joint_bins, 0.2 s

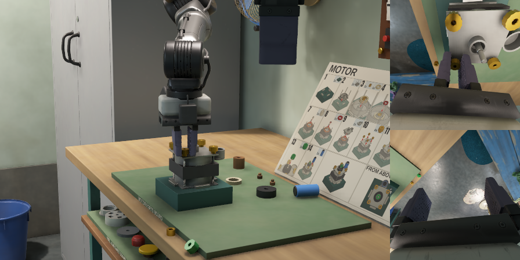R joints 52 61 -60 122 73 -95 55, 420 -300 361, 0 0 -100, 0 -100 0, 94. L joints 42 43 -100 121 36 -76 -164, 259 154 130, 0 0 -100, 96 29 0, 17. Torso joints 590. Base. Camera 400 -1014 418, -10 97 -21, 99 10 0

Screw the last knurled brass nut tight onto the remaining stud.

128 128 128 128 128 128 128 255 128 128 128 129 128 128 127 88 128 128 128 128
